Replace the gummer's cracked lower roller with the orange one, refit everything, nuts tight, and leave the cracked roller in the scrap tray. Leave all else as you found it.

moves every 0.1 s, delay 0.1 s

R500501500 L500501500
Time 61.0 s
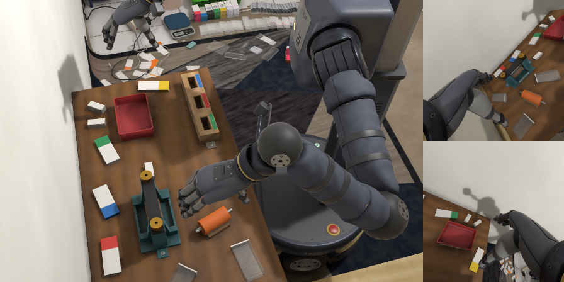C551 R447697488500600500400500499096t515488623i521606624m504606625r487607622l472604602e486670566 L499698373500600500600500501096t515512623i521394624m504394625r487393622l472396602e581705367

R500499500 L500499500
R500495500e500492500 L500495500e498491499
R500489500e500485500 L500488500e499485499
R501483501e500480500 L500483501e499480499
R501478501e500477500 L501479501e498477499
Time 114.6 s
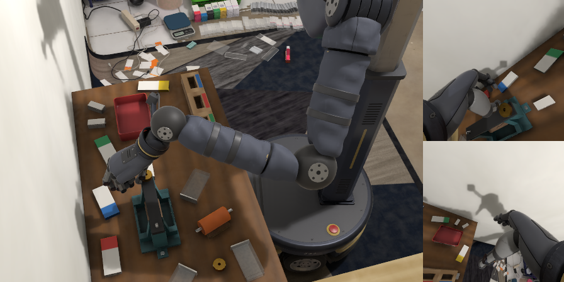C551 R450655499500600500400500499096t515488623i521606624m504606625r487607622l472604602e489625577 L450728403500600500597500523029t514471623i524427626m506427625r490460566l479461560e550699392

L517502509t503513502
L511501516t505513502
L507502516t507508501
L507501509
L508501503500506500500t500496500i500502500m500501500
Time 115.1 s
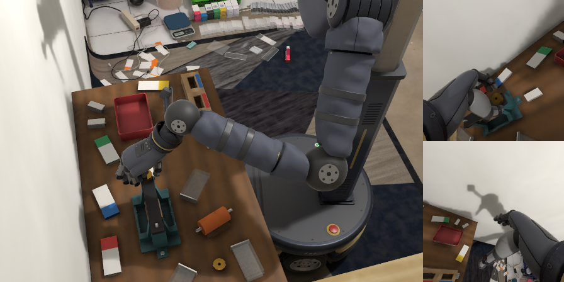C551 R450655499500600500400500499096t515488623i521606624m504606625r487607622l472604602e489625577 L457728409500600500597500522044t518486625i524427626m506427625r490460566l479461560e556700392

L505501500500517500500t498489498i500504499m500503499r500500499l500500499
L503501499500529500500t497492499i500502500m500502500r500500501l501500500
L501501499501539500500t499497499i500502500r500499500
L500501500501544500500t500495500i500504500m500503500r500499499l500500499e494475479
L499500500501545500500t500500501i500501500m501500500r499500500l499500500
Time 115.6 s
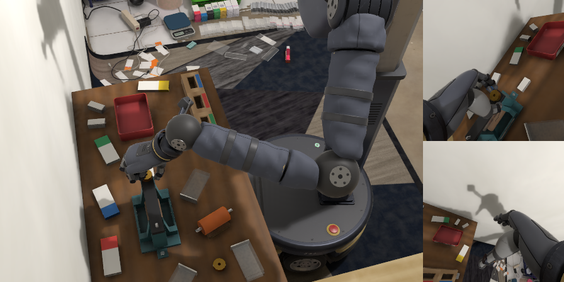C551 R451655499500600500400500499096t515488623i521606624m504606625r487607622l472604602e489625577 L459728409501600500597499474033t515477624i524430625m506429625r490460566l479461560e558693384

L500501500501546500500t500495499i500502499m500503499r500500499l500500499
L500501499501546500500t499502500i500497500m500499500r500500501l500500501
L499500500501546501500r500500501
L499500501501546501500m500498501
L500501500500540500500t500496501i500504501m500504501
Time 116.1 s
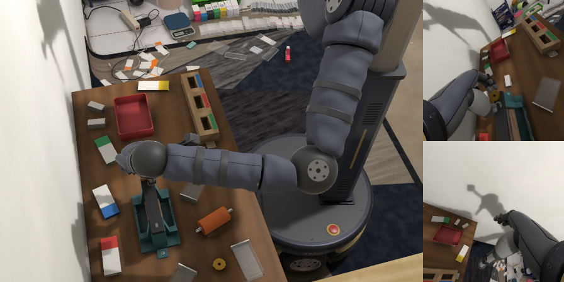C551 R450655499500600500400500499096t515488623i521606624m504606625r487607622l472604602e489625577 L459728409500600501535500406032t515477624i524430625m506430625r490460566l478461560e541685383

L500501500500530500500t500496500i500504500
Lt500495500i500505500m500505500
L500500500500497500500t500498500i500506500m500506500l501500500
L501501500499478500500t500501500m500506500
L501501500499458500500t500499499i500501499m500501499
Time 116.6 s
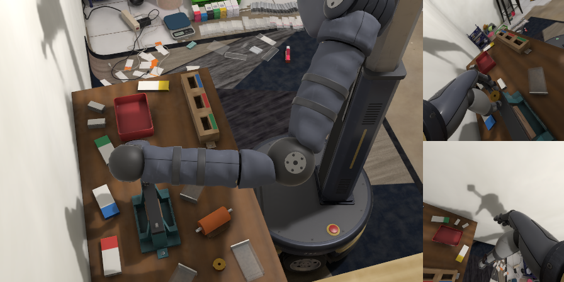C551 R450655499500600500400500499096t515488623i521606624m504606625r487607622l472604602e489625577 L458728409501600500523500403023t515474625i524436626m506436626r490460566l479461560e538684384

L501501499499447500500t501492498i499502499m500502498r500500499l500500499e545506487
L501501500500445500500t502487497i499503498m500504497r500500497l500500497e540518501
L500501500500445501500t502486497i499506498m500508497l501500497e532531517
L500501500500444501500t502488497r500500497e523532523
L500501500499444500500r500500497l501499497
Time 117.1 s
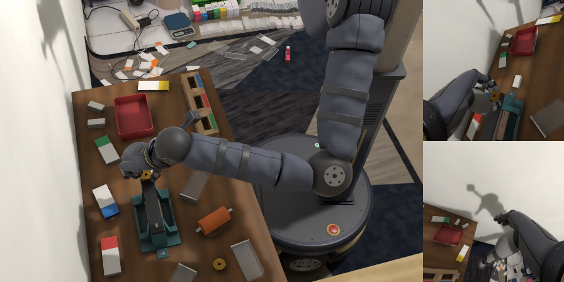C551 R450655499500600500400500499096t515488623i521606624m504606625r487607622l472604602e489625577 L459728409501600500591499458021t515472624i524436625m506435625r490460564l479461557e555693384

L500501500499443500500e500529534
L500501500499442500500r500500497l500500498
L500501499499442500500r500499497l500500498
L500501500499442500500
L500501500499441500500t500488497r500499497l500499498
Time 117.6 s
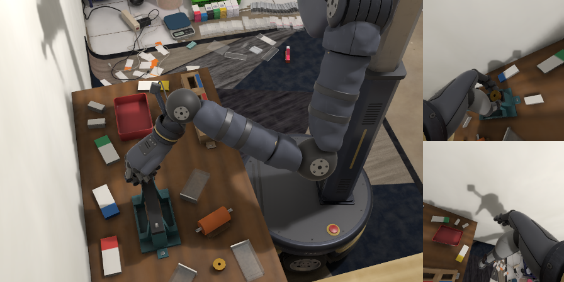C551 R450655499500600500400500499096t515488623i521606624m504606625r487607622l472604602e489625577 L458728409500600501574499568021t516472624i524436625m507436625r490459559l479460553e550710409

L500500500499445499500
L500499500499456499500
L501498500499469499500r500499499l500499499
L501496500499485500500
L501496500
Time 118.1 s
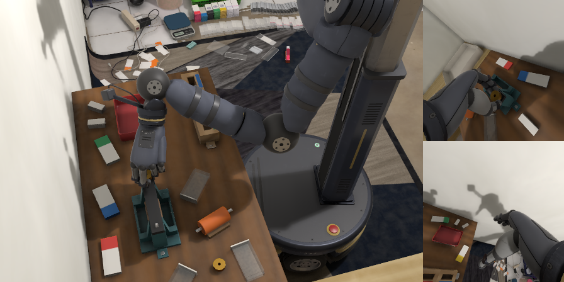C551 R450655499500600500400500499096t515488623i521606624m504606625r487607622l472604602e489625577 L458728409500600501512499599021t516472624i524436625m507435626r490458557l478459552e536711426

L501496500r499499499
L501496500500500500500
hold
hold
L501500500500504500500t500493498i499504499m500504498
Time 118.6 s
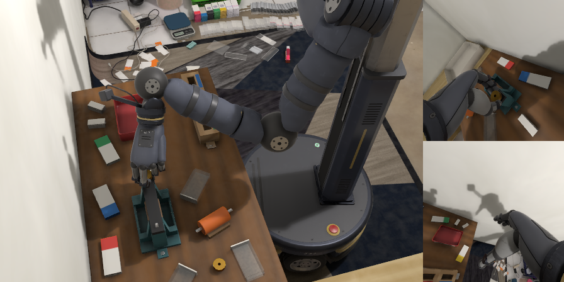C551 R450655499500600500400500499096t515488623i521606624m504606625r487607622l472604602e489625577 L458727409501600501512499599021t516472624i524436625m507435626r489457556l478458551e536711426

L501502500500511500500t500499500i500501500m500501500e507500488
L501502500500527500500t500501500i500499500m500499500
L501502500500543500500t500502500i500497500m500497500
L501502500501551501500t500503500i500496500m500496500
L501502500501552501500t500503500i500496500m500496500e533489455
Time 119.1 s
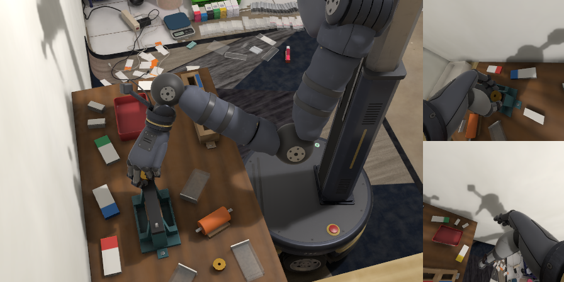C551 R450655499500600500400500499096t515488623i521606624m504606625r487607622l472604602e489625577 L458728409501600500565499576027t516475624i524433625m507433626r489457556l478458551e548711413

L501502501501552500500t500503500
L500502501501552500500t499501500m500498500r500501502l500500502
L500501501501552501500i500499500r500502506l500500503
L501501500501552501500r500501504l500501503
L501501499501552500500l501502506
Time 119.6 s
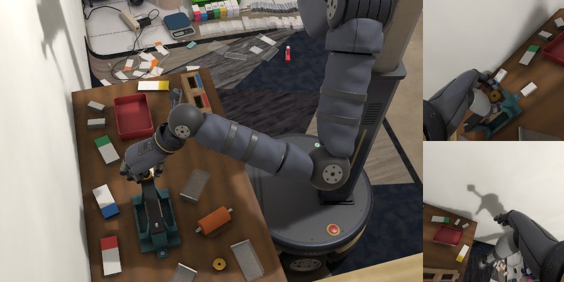C551 R450655499500600500400500499096t515488623i521606624m504606625r487607622l472604602e489626577 L458728409501600499600499499032t515477624i524430625m507429626r490459560l478459554e558702394

L500502499501552500500r500500502l501502504e486474478
L499501499502552500500
L499501500502552500500r500500502l500500502
L500501500501552500500r500500502
L500501500501550500500t500495500i500504500m500505499r500501504
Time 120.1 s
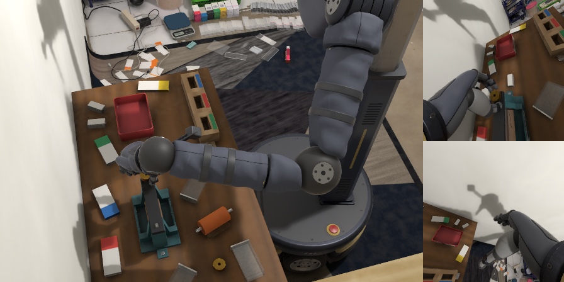C551 R450655499500600500400500499096t515488623i521606624m504606625r487607622l472604602e489625577 L459728409501600499554499416032t515477624i524430625m507429626r490459563l478461559e549689383

L500500500501539500500i500505500m500506499
L500500500501524500500t500495500i500505500m500506500
L500501500500506500500t500498500i500505500m500505500
L500501500500488500500t499500500i500505500m500499500
L501501500499467500500t500498500i500501500m500501500
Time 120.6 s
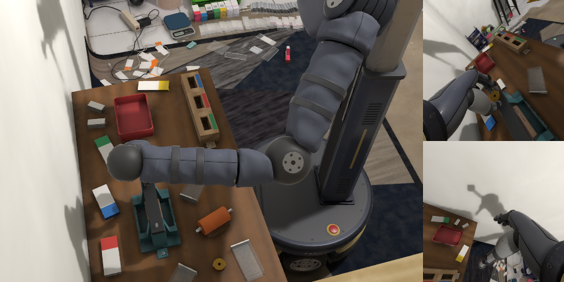C551 R450655499500600500400500499096t515488623i521606624m504606625r487607622l472604602e489625577 L458728409501600500512500401023t515474625i524436626m507435626r490460566l478460560e534685387

L501502499499451500500t501492498i499501499m499504498r500500499l501500499e543511490
L500501499500445500500t502487497i499503499m499506498r500500497l501500497
L500501500500445500500t502486496i499506498m499508497e537519505
L500501501499445501500i499507498r500500497e528527517
L500501501499445500500t501488497r500500497l501499498
